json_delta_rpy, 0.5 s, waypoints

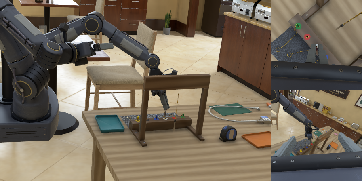R 293 -290 432, 80 60 -7, 56 -70 43, 110. L 669 -61 105, 32 -28 -91, -65 -76 0, 6. Camera 46 -1637 789, 27 90 -34, 96 -25 9

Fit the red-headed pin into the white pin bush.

{"right": {"position": {"x": 0.1, "y": -0.2, "z": -0.1}, "rotation": {"roll": 0.0, "pitch": -0.1, "yaw": 0.0}}, "left": {"position": {"x": 0.6, "y": -0.7, "z": -11.9}, "rotation": {"roll": -0.1, "pitch": -0.1, "yaw": 0.0}, "grip": 0.00}}
